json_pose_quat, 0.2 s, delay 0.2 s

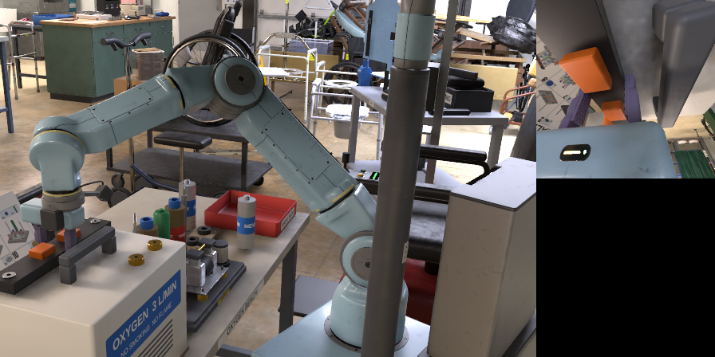R 435 418 265, -1 0 -100, -93 -36 1, 47. Base. Camera -419 925 735, 59 -74 -32, -77 -64 4
{"arm": {"position": [0.435, 0.418, 0.265], "rotation": [0.003, 0.824, -0.566, -0.005], "gripper": 0.047}, "base": [0.000, 0.000, 0.000]}

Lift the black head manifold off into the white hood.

{"arm": {"position": [0.435, 0.419, 0.262], "rotation": [0.002, 0.824, -0.566, -0.004], "gripper": 0.038}}
